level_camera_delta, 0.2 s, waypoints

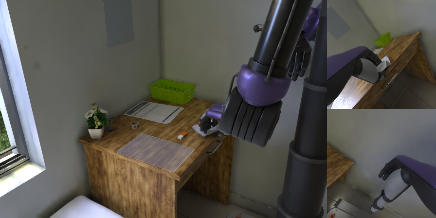R 547 429 1271, 0 100 0, 52 0 86, 118, tips 16 -21 214, 37 123 219, 7 123 219, -22 124 213, -48 128 191. L 254 684 1213, -17 93 31, 50 35 -79, 18, tips 33 -80 212, 37 -123 219, 7 -126 220, -22 -124 213, -48 -128 191. Camera 1445, -1 41 91, 100 2 0

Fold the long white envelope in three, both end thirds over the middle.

R500500501t500500500i500501500m500500500l500500500 L496503502499500499482t502468482i500501500m500503500r500500500l500500500
